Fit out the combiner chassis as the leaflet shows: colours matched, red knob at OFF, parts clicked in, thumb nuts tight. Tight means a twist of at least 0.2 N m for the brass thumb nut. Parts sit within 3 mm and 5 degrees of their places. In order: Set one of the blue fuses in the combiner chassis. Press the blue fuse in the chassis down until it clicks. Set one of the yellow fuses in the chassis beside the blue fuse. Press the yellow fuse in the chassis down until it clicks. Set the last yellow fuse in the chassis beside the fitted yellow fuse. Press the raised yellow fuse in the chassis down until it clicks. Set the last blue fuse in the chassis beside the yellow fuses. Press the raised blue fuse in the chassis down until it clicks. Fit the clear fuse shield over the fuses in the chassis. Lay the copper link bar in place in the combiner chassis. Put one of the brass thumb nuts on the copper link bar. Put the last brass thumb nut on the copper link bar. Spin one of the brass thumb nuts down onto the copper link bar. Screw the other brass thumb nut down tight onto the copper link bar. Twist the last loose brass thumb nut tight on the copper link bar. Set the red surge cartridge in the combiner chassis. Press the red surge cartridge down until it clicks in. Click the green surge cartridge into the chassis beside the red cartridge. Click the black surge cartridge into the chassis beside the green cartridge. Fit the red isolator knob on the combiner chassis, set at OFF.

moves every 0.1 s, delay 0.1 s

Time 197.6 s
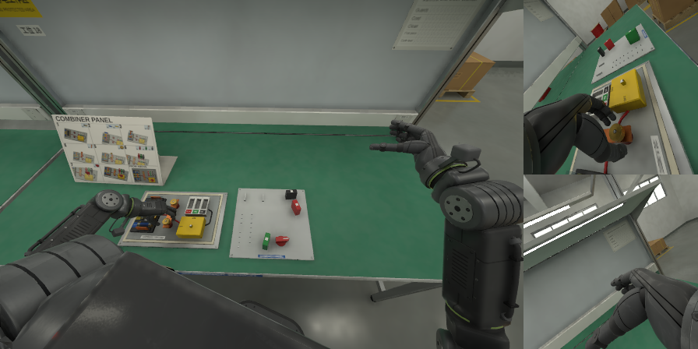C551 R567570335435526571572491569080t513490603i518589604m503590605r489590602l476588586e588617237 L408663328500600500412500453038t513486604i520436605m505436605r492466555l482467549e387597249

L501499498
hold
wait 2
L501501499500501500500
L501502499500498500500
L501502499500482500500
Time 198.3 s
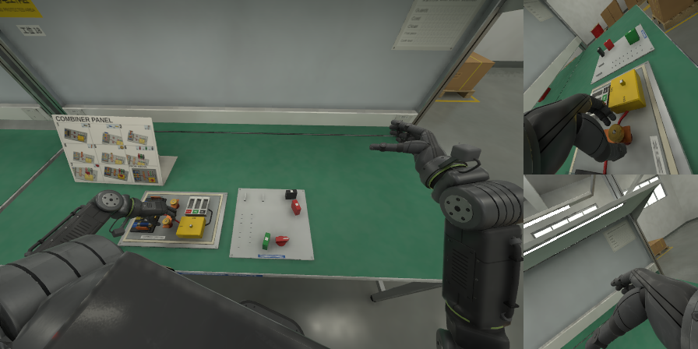C551 R567570335435526571572491569080t513490603i518589604m503590605r489590602l476588586e589617237 L408663328500600500411500453037t513486604i520436605m505436605r492466555l482467550e387597249

L500501498500463500500
L500500498501450500500
L500499498501446500500e524519462
L501498499501445500500
L501498500501447500500
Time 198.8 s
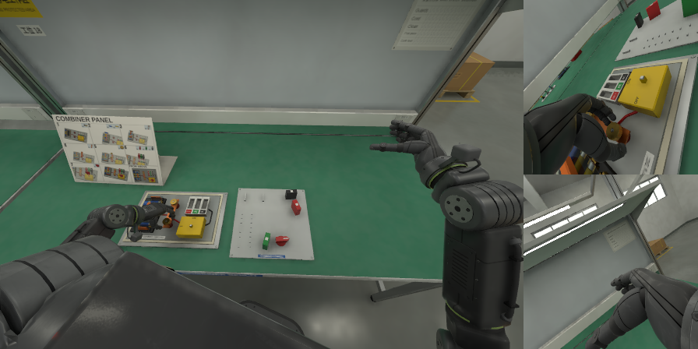C551 R567570335435526571572490569080t513490603i518589604m503590605r489590602l476588586e589617237 L408664328500600499453499412037t513486604i520436605m505436605r492466555l482467550e391601238

L501498500502462500500
L501499500501480501500
L500499499
Lt500498500i500502500m500503500
Lt500495500i500505500m500505500
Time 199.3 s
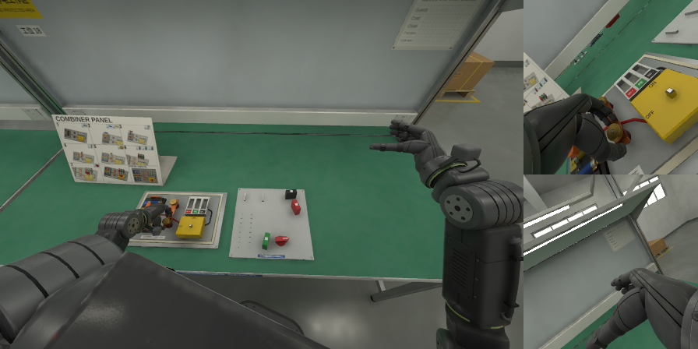C551 R567570335435526571572491569080t513490603i518589604m503590605r489590602l476588586e588617237 L408664328500600500493500400037t513485604i520436605m505437605r492466555l482467550e405612231

Lm500505500
Lt500496500i500505500m500505500
Lt500496500i500504500m500505500
Lt500496500i500504500m500505500
Lt500496500i500505500m500501500
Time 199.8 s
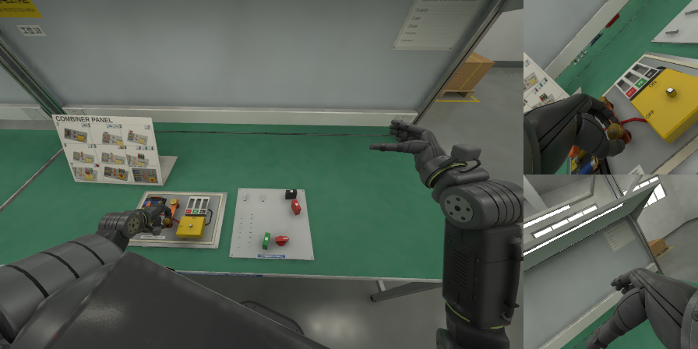C551 R567570335435526571572491569080t513490603i518589604m503590605r489590602l476588586e588617237 L408664328499600500493500400023t513479604i520443605m505444606r492466555l482467550e405612231

Lt500496500i500505500
Lt500495498i499502499m500504498
Lt501483495i499507498m500511496r500500498l500500498
Lt502479492i498510496m499513495
Lt502480493r500500498
Lt503479493i498511497m499513495r500500498l501500498
Lt503476491i498512496m500514494r500500498
Lt504474489i498514495m500515493r500500498l500500498
Lt504472488i498515495m500516493r500500498l500500498
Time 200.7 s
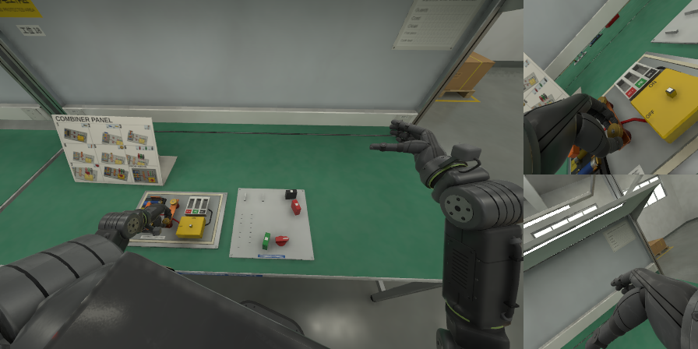C551 R567570335435526571572491569080t513490603i518589604m503590605r489590602l476588586e588617237 L408664328499600500493500400018t512476604i520446605m505445605r492466551l482467546e405612231

Lr500500498
Lr500500498l500500498
Lt504472488r500500498
L500499499500502500500
L500499499500504500500
L500499499500506500500r500499499l500499499
L500499499500507500500
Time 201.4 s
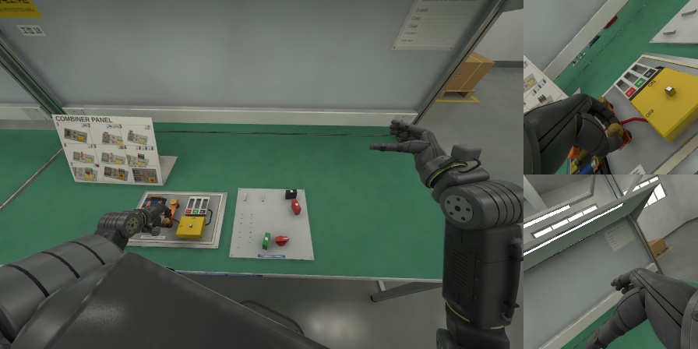C551 R567570335435526571572491569080t513490603i518589604m503590605r489590602l476588586e588617237 L408664328499600500489500401018t513476604i520446605m506445605r492466548l482467544e403610231

L500499499500507500500
L501499499500507500500
L501499498500506500500r499499499l500499500
L501499498500506500500
L501499498501507500500
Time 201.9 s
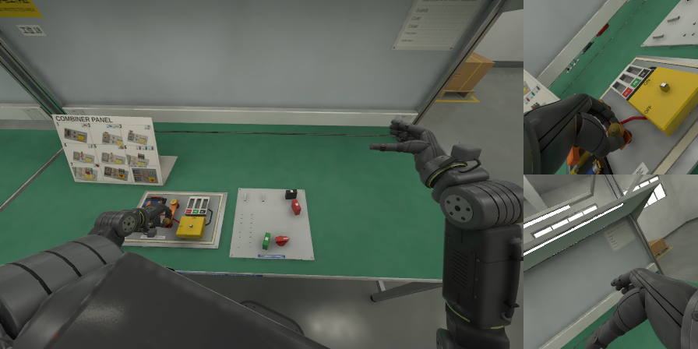C551 R567570335435526571572491569080t513490603i518589604m503590605r489590602l476588586e589617237 L408664328499600500480500402018t514476604i520446605m506446605r492465547l482465543e400608232

L501499498500507500500
L501499498500507500500
L501499498500506500500
Lt499472488m499514494r500499500
hold
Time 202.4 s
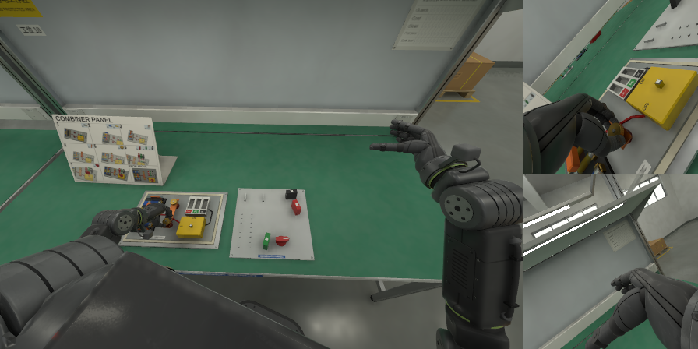C551 R567570335435526571572491569080t513490603i518589604m503590605r489590602l476588586e589617237 L408664328499600500471500404017t516476604i520445605m505447605r491464547l482465543e396605233

L501499498500501500500
hold
hold
L501499498500503500500t497472487
L501499499500505500500
L501499499500507500500
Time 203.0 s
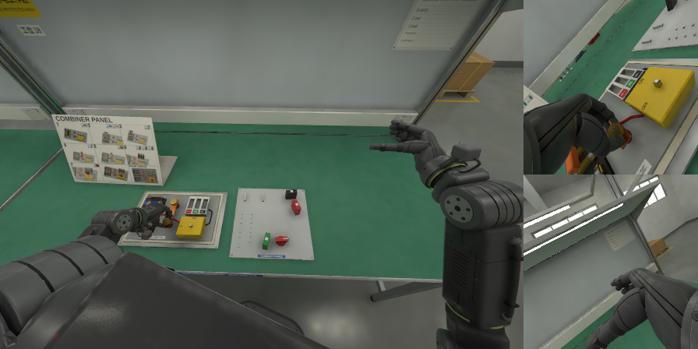C551 R567570335435526571572491569080t513490603i518589604m503590605r489590602l476588586e589617237 L408664328499600500468500405017t515475604i520445605m504447605r491464547l482465543e395604234

L501499499500507500500
L501499499500507500500
L501499499500507500500t496473488
L501499499500508500500
L501499499500507500500
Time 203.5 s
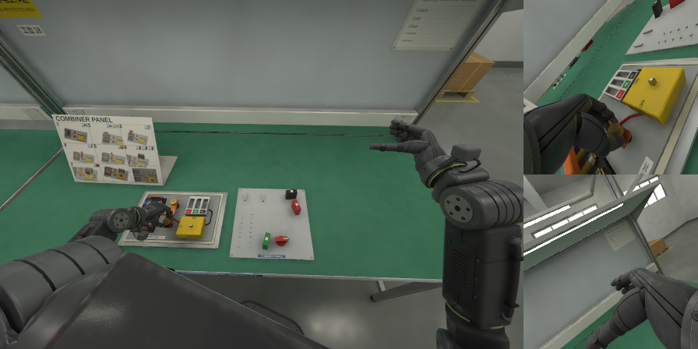C551 R567570335435526571572491569080t513490603i518589604m503590605r489590602l476588586e589617237 L408664328500600500458500409017t516475604i520445605m504447605r491464547l482465543e392601236

L501499498500505500500
Lt494472488i498515494
hold
Lt492473488
hold
L501499498500501500500
L501499498500503500500
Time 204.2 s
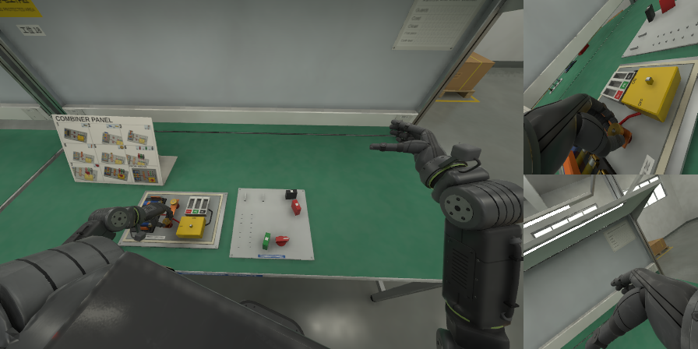C551 R567570335435526571572491569080t513490603i518589604m503590605r489590602l476588586e589617237 L408664328500600500455500411017t516475604i519445605m504447605r491464547l482465543e391600237

L501499498500506500500t491473487
L501499499500507500500
L501499499500508500500
L501499498500508500500t490473487
L501499498500508500500
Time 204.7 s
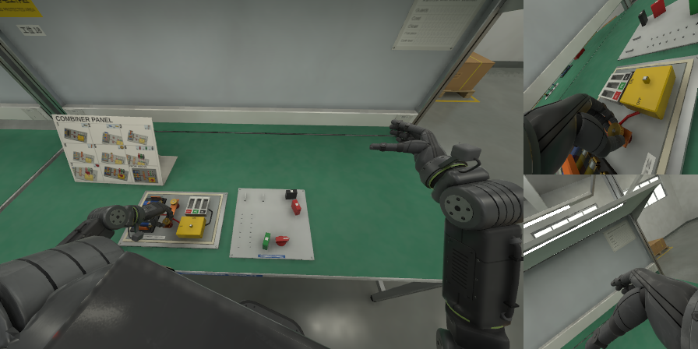C551 R567570335435526571572491569080t513490603i518589604m503590605r489590602l476588586e589617237 L408664328500600500447500415017t516475604i519445605m503447605r491464547l482465543e389598239

L501499498500508500500
L502499498500507500500
L502499498500505500500t489473487
hold
L501499499500502500500
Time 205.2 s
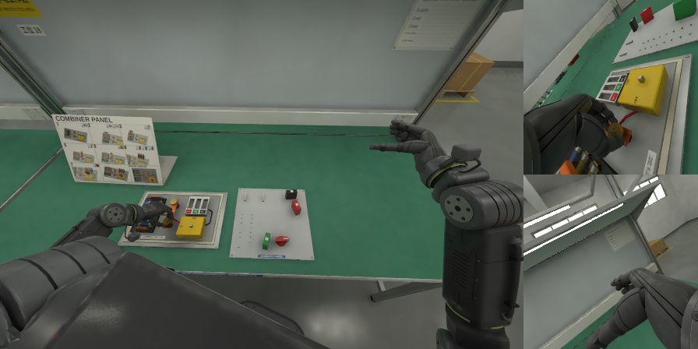C551 R567570335435526571572491569080t513490603i518589604m503590605r489590602l476588586e589617237 L408664328500600500441500419017t512476604i519445605m503447605r491464547l482465543e388597240

hold
Lt514479492i499514495
L501498494t512492498i499514496m500511495
L500497494t509500502i499507498m500505497r500501501l500500501
Lt509517507i500496500m501494500r500501502l501502504
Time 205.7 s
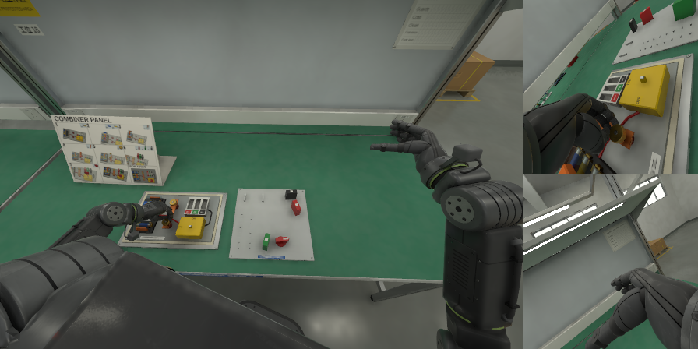C551 R567570335435526571572491569080t513490603i518589604m503590605r489590602l476588586e589617236 L408663328500600500440500420000t503455595i520449605m504451604r491464547l482465543e388597239

L501496494t506528509i500488501m501486501r500502507
L501496494t506532509i500488501m501486501l500501505
Lt510533507
Lt512527503i500497500r500500502l500500503
Lt507508501
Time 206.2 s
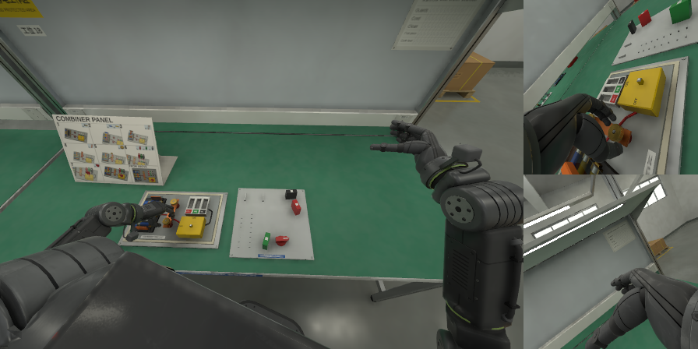C551 R567570335434525571572490569080t513490603i518589604m503590605r489590602l476588586e588617237 L408663328500600500440500420042t512490604i520436606m506436605r491466554l482467549e388597241

Lt502497500r500500501
Lt499493500
Lt498494500
hold
L501494498
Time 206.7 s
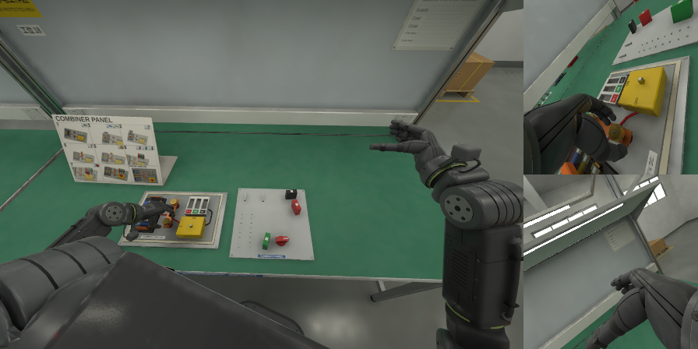C551 R567570335435526571572491569080t513490603i518589604m503590605r489590602l476588586e589617237 L408663328500600500440500420038t513486605i520436606m506436605r491466555l482467550e388597240

L501487499
L501481502500497500500
L500480507500493500500
L501482512501488500500
L501486516501484500500
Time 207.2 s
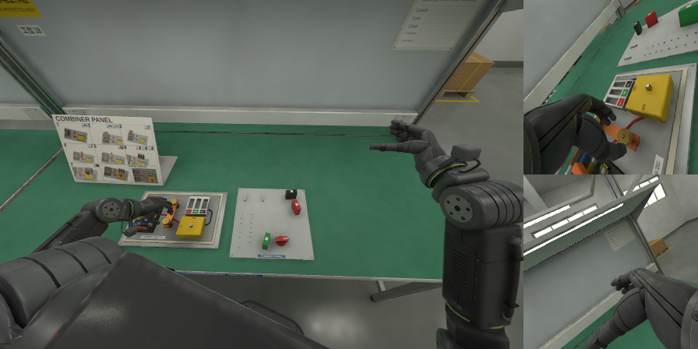C551 R567570335435526571572491569080t513490603i518589604m503590605r489590602l476588586e589617237 L408656330500600500446500416037t513485605i520436606m506436605r491466555l482467550e387596240

L501490519500481500500
L501492520500479500500
L501495520500479500500
L501497520501479500500
L501499520501479500500
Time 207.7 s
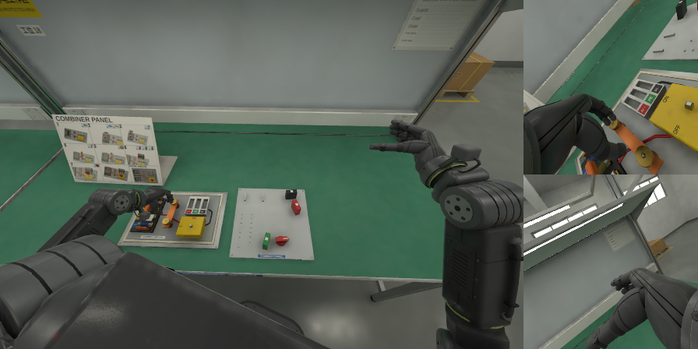C551 R567570335435526571572491569080t513490603i518589604m503590605r489590602l476588586e588617237 L409653339500600500473500404037t513485605i520436606m506436605r491466555l482467550e390602244

L502500520501479500500
L502502519501480500500
L502505517500482501500
L501508513500487501500
L501511508500492501500
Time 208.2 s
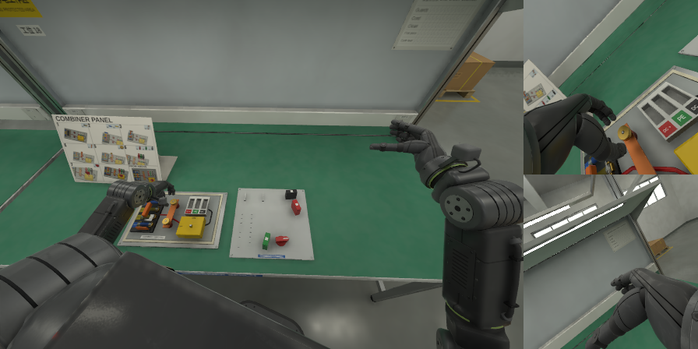C551 R567570335435526571572491569080t513490603i518589604m503590605r489590602l476588586e588617237 L409655348500600500502500400037t513485605i520436606m506436605r491466555l482467550e398611250

L500510503
hold
L500502499
hold
hold
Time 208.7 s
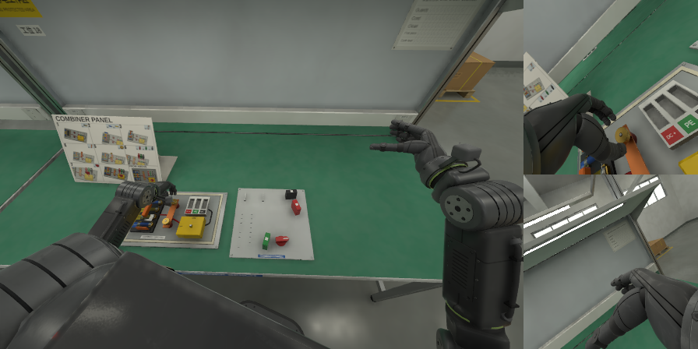C551 R567570335435526571572491569080t513490603i518589604m503590605r489590602l476588586e588617237 L409658349499600500505500400037t513485605i520436606m506436605r491466555l482467550e400612251

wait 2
L500505499500499499500
L500511499
L499515499
L499514499
L500510499
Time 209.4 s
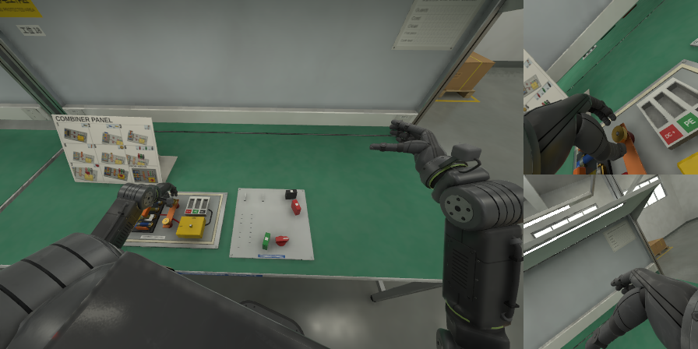C551 R567570335435526571572491569080t513490603i518589604m503590605r489590602l476588586e588617237 L409661349500600500506500400037t513485605i520436606m506436605r491466555l482467550e401613251

hold
hold
Lt500497500i500503500m500503500
Lt500495500i500505500m500505500
Li500506500m500505500
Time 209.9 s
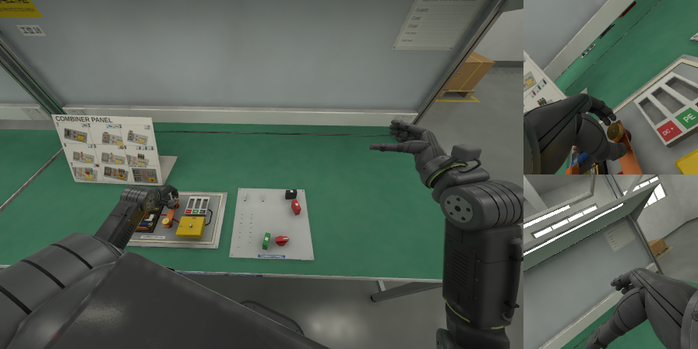C551 R567570335435526571572491569080t513490603i518589604m503590605r489590602l476588586e588617237 L409664349500600500506500400034t513484605i520437606m506437605r491466555l482467550e401614251

Lt500495500i500506500m500505500
Lt500495500i500506500m500505500
Lt500495500i500506500m500505500
Lt500495500m500505500
Lt500493498i499504499m500503499
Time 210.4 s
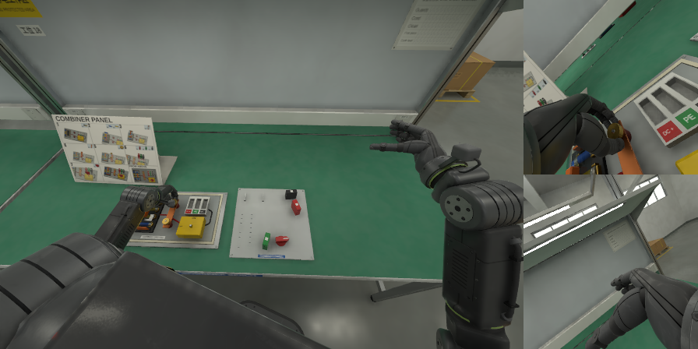C551 R567570335435526571572491569080t513490603i518589604m503590605r489590602l476588586e588617237 L409664349500600500506500400021t513478605i520445606m506444606r491466555l482467550e401614251

Lt502482494i498509497m499508497r500500498l500500498
Lt503472488i498515494m499513494l501500498
L500499499t503471487i498516494m499514493r500500497
L500499499501505500500t503470487i497517494m500515493l501500498
L500498500501511500500r500500498
L500498499500516500500r500500498l500500498
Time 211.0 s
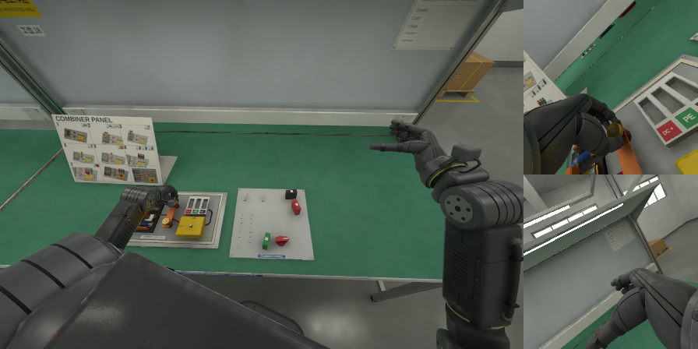C551 R567570335435526571572491569080t513490603i518589604m503590605r489590602l476588586e588617237 L409664349500600500503500400018t514476604i520446606m505446605r492466552l483467547e400613252

L500499499500517500500t502470487m499514494r500500498l500500498
L500499499500517500500
L500499499500517500500t500470486r500500498l500500498
L500499499500517500500
L500498499500516500500t498470486i499518493r500499498l500499498
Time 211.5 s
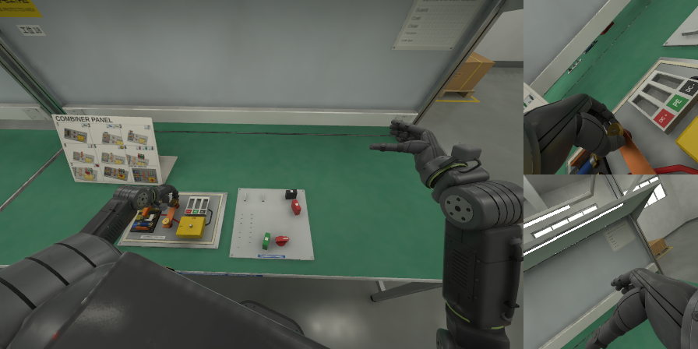C551 R567570335435526571572491569080t513490603i518589604m503590605r489590602l476588586e589617237 L409664349500600500480500402018t516476604i519446606m505446605r492466550l482467545e394607254

L500498499500512500500
Lt496470487
hold
Lt495471487i497516494r500499499l500499499
hold
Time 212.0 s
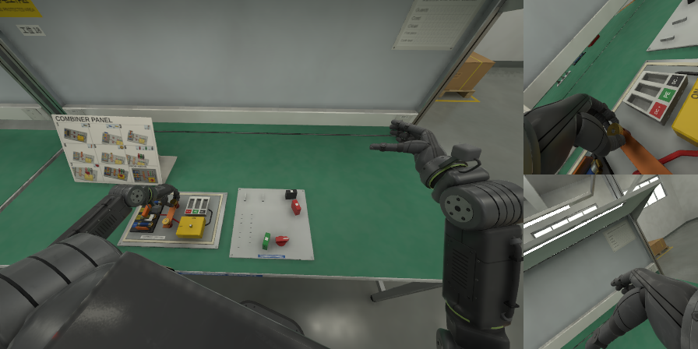C551 R567570335435526571572491569080t513490603i518589604m503590605r489590602l476588586e588617237 L409664349500600500465500406017t517476604i521447605m504446605r492465548l482466543e390602256

L500499499501501500500
L500499499501505500500
L500499499500510500500
L500498500500514500500t494471487r499499500
L500499500500515500500
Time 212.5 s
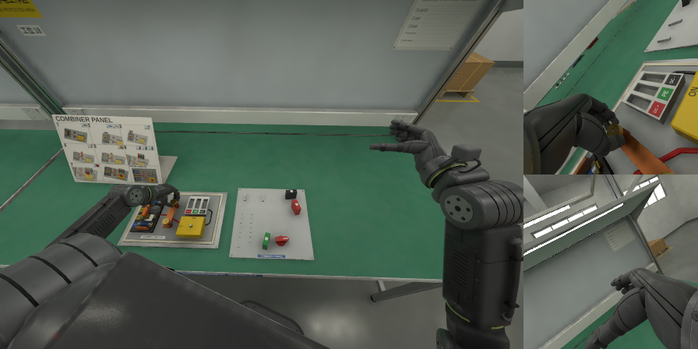C551 R567570335435526571572491569080t513490603i518589604m503590605r489590602l476588586e588617237 L409664349500600500459500409017t516476604i521447605m504446605r492464547l482465542e388600258

L500498500500516500500
L500498499500515500500
L500498500500511500500
Lt492471487
hold
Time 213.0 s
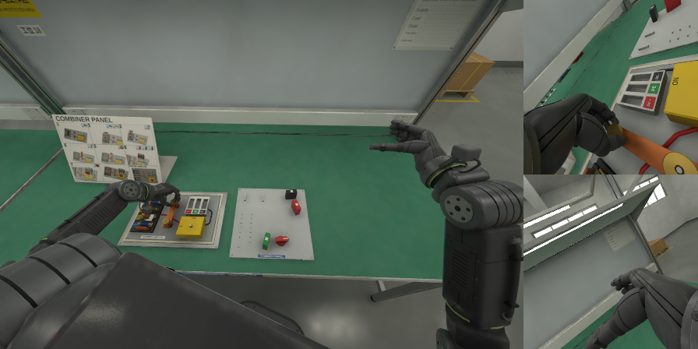C551 R567570335435526571572491569080t513490603i518589604m503590605r489590602l476588586e588617237 L409664349501600500442500418017t516476604i521447605m504446605r491464547l482465542e387598261

hold
L501499499
L501499499500501500500
L501499499500506500500
L501499499500511500500t500471487
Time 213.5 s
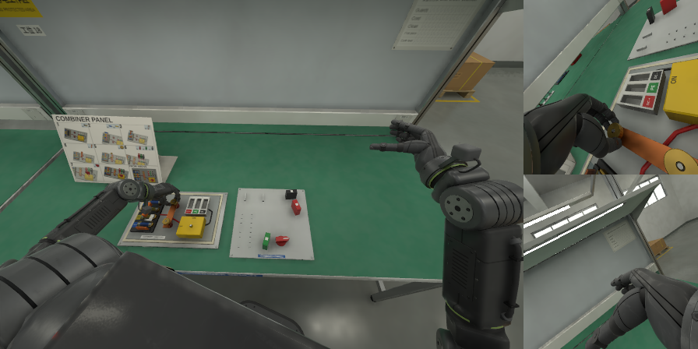C551 R567570335435526571572491569080t513490603i518589604m503590605r489590602l476588586e589617237 L409664349501600500440500420017t510476604i521446606m504447605r491464547l482465542e387598262

L501499499501514500500
L501498499501515500500
L501498499500516500500
L501499499500515501500
L501499499500511500500
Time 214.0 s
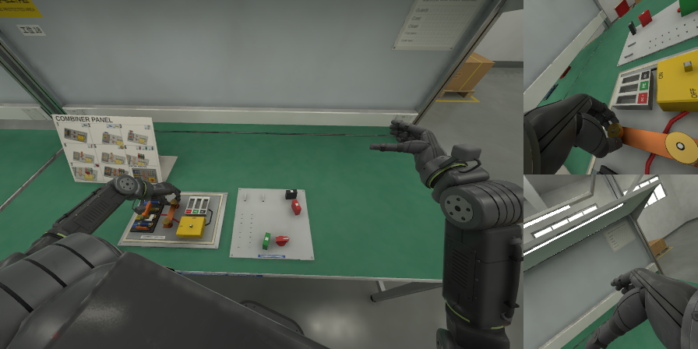C551 R567570335435526571572491569080t513490603i518589604m503590605r489590602l476588586e589617237 L409664349501600500424501435017t511476604i521446606m504447605r491464547l482465542e388598265

Li497517493m501511495
hold
hold
hold
L501499498500503501500
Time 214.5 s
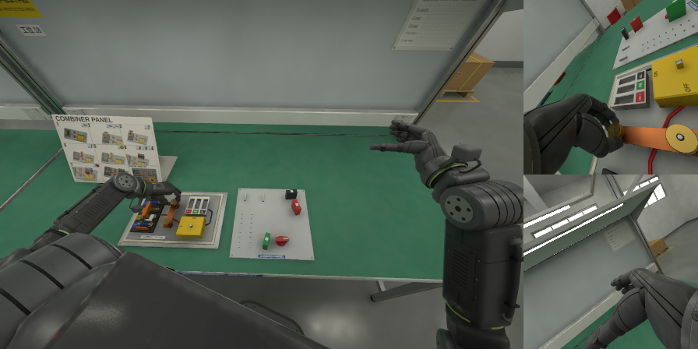C551 R567570335435526571572491569080t513490603i518589604m503590605r489590602l476588586e589617237 L409664349501600500421501438017t512476604i521446605m505447605r491464547l482465542e388598266

L501499498500506501500
L501499498500508500500
L501498498500508500500
L501498498500507500500
L501499498500507500500
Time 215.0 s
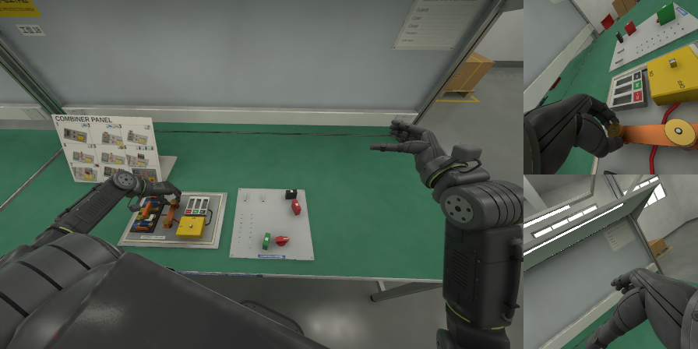C551 R567570335435526571572491569080t513490603i518589604m503590605r489590602l476588586e589617236 L409664349500600500416500445017t512476604i521446605m505447605r491464547l482465542e388598268

L501499498500508500500
L501499498500508500500
hold
hold
hold
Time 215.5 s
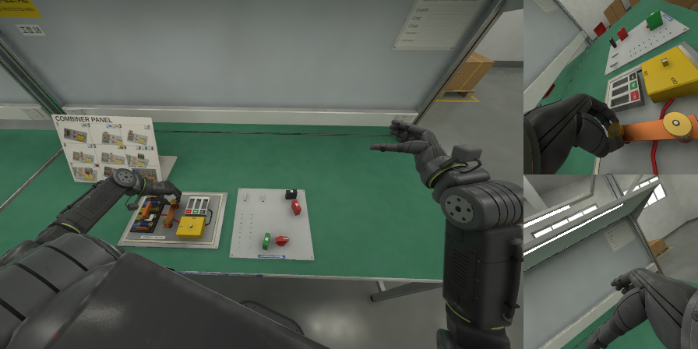C551 R567570335435526571572491569080t513490603i518589604m503590605r489590602l476588586e589617236 L409664349500600500412500452017t513476604i521446605m505447605r491464547l482465542e388598270

L501499498500503500500
L501499498500505500500
L501499498500507500500
L502499497500507500500t501471488i496519493m500510496
L502498496500507500500t509476490i496520492
L501498494500507500500t514483493i497515495m499509496
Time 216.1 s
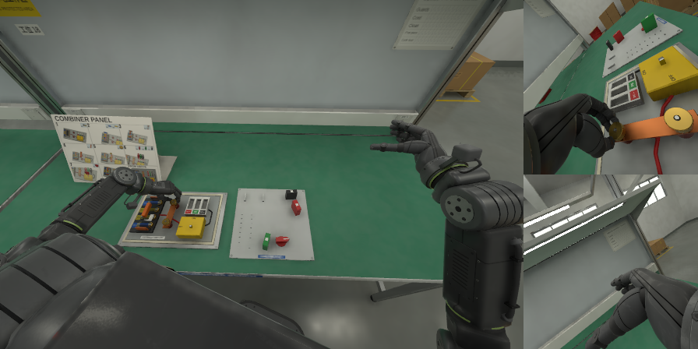C551 R567570335435526571572491569080t513490603i518589604m503590605r489590602l476588586e589617235 L409664349501600500409501459000t501462599i521448605m506451603r491464547l482465542e389598271

L499498494500506500500t511490496i496516494m499510495
L498498494500506500500i496516494
Lt511489496i497517494m499511495
Lt511489495i498518493
hold
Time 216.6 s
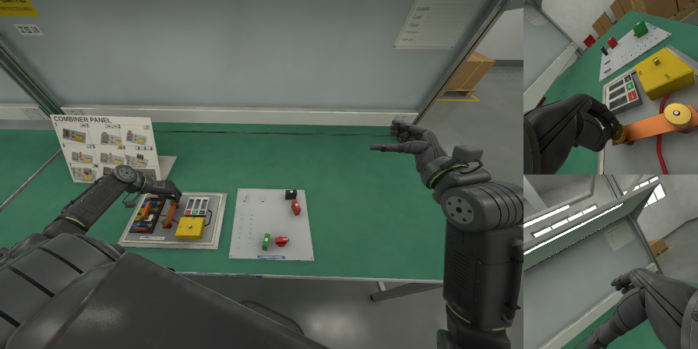C551 R567570334435526571572491569080t513490603i518589604m503590605r489590602l476588586e588617235 L409664349501600501406501466000t504455597i521449606m507452604r491464547l482465542e389598272

hold
hold
L498498493t510492497i493514495m497510495l500500501
L498497493t507507503i495505498m498500498r500500502
L498496493t507524506i498492499m499489500r501503505l501502504
L498496494t507530507i501487499m500485501r501502507l501502506
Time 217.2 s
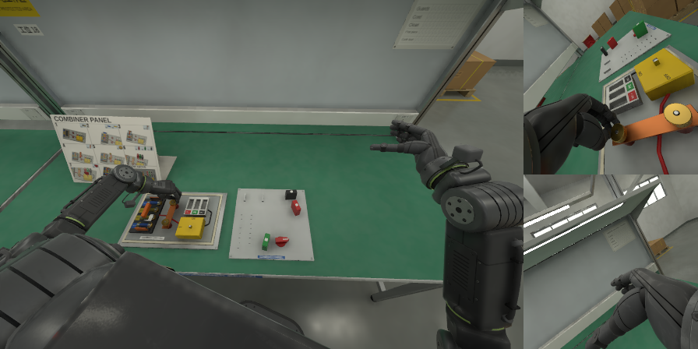C551 R567570334434526571572491569080t513490603i518589604m503590605r489590602l476588586e588617235 L409663349501600501406501466000t503456597i521448606m505450604r491464548l481465543e389597272

Lt509534507i500487499
Lt512530505i499492500r500500504
L500500499t510517501i499498500l500500502
Lt502500500
Lt498493500
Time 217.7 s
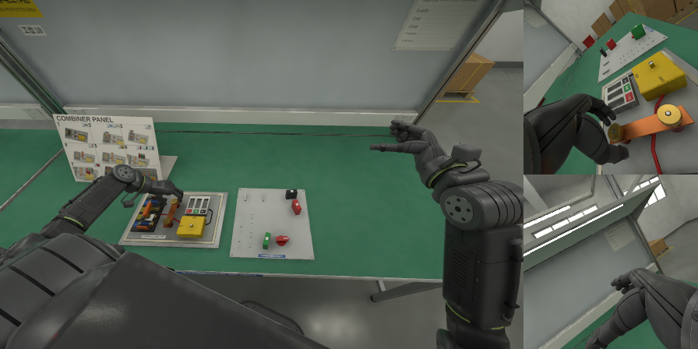C551 R567570335435526571572491569080t513490603i518589604m503590605r489590602l476588586e589617237 L409663349501600500406501466045t515494604i520435605m505436606r492466556l482467550e389597274

hold
hold
L500492498
L500485498t500499500
L501479499
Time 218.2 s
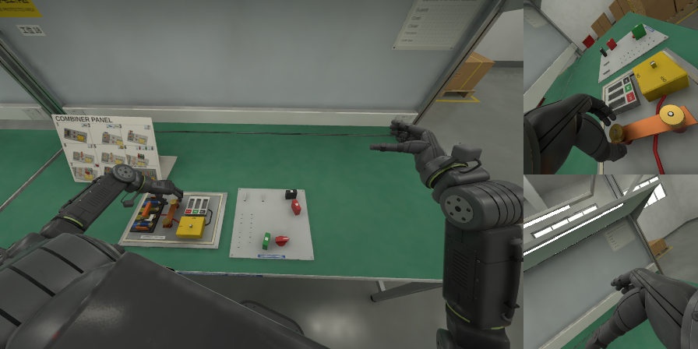C551 R567570335435526571572491569080t513490603i518589604m503590605r489590602l476588586e589617237 L409662349501600500406501466038t513486604i520436605m505436606r492466556l482467550e389597273

L501479499
L501485499
hold
hold
hold
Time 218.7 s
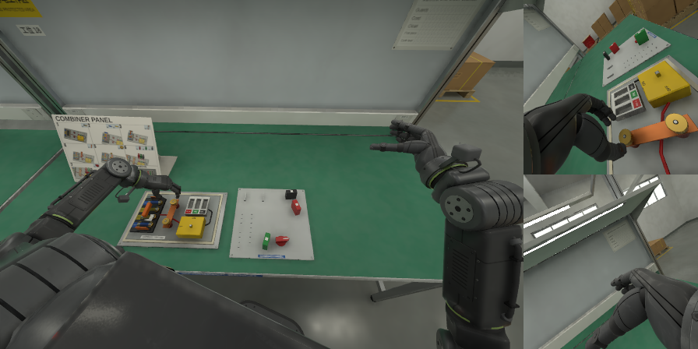C551 R567570335435526571572491569080t513490603i518589604m503590605r489590602l476588586e589617237 L409655349501600500406501466037t513486604i520436605m505436606r492466556l482467550e386594272

hold
Lt500503500i499496501m500503498
Lt500510501i497488502m499515489
Lt500519500i496481500m499525473
Lt500521499i495481498m500521466
Lt500515498i495488497m501511473
